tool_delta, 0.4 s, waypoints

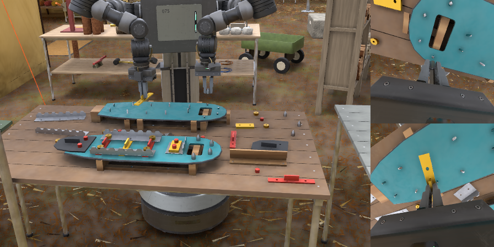R -198 604 1664, 0 100 0, 94 0 -35, 5. L 83 610 1717, 0 100 0, -100 0 8, 15. Base. Camera 734, -1 41 91, 100 3 0

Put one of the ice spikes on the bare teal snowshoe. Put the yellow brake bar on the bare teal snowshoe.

R528506512500501476496 L493503510500500501485 B500500500
